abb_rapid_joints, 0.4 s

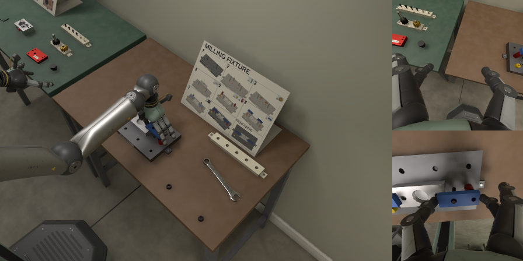R joints 36 -2 -4 62 -8 -99 101, 652 -185 89, -3 -3 -100, 2 -100 3, 80, tips 0 -47 145, 23 83 143, 0 50 147, -23 82 143. L joints 10 62 -71 135 63 -63 121, 453 287 174, 75 14 -64, 20 -98 1, 97, tips 0 58 145, 23 -99 133, 0 -56 147, -23 -102 129. Torso joints 935. Base. Camera 198 -859 1158, 42 41 -81, 70 -71 0
T_ROB_R: MoveAbsJ [35.6,-2.4,-4.3,62.1,-7.8,-99.3,101.2], vmax, fine, tool0;
T_ROB_R: g_MoveTo 79.9;
T_ROB_R: Set_thumb [0.0,-47.4,145.2];
T_ROB_R: Set_index [23.0,82.6,143.1];
T_ROB_R: Set_middle [0.0,50.2,146.5];
T_ROB_R: Set_ring [-23.0,81.8,142.7];
T_ROB_L: MoveAbsJ [10.1,62.0,-70.7,135.2,62.9,-63.4,121.5], vmax, fine, tool0;
T_ROB_L: g_MoveTo 96.6;
T_ROB_L: Set_thumb [0.0,58.3,144.8];
T_ROB_L: Set_index [23.0,-98.8,132.5];
T_ROB_L: Set_middle [0.0,-56.0,146.7];
T_ROB_L: Set_ring [-23.0,-102.2,129.4];
Set_torso [935.0];
Set_base [0.0,0.0,0.0];

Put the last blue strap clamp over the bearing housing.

T_ROB_R: MoveAbsJ [35.4,-2.3,-4.7,60.5,-7.4,-97.4,101.1], vmax, fine, tool0;
T_ROB_R: g_MoveTo 77.1;
T_ROB_R: Set_index [23.0,83.0,142.9];
T_ROB_R: Set_middle [0.0,49.8,146.6];
T_ROB_R: Set_ring [-23.0,81.9,142.7];
T_ROB_L: Set_thumb [0.0,58.1,145.0];
T_ROB_L: Set_index [23.0,-102.7,128.8];
T_ROB_L: Set_middle [0.0,-56.4,146.7];
T_ROB_L: Set_ring [-23.0,-101.7,129.7];
Set_base [0.0,-0.1,0.0];
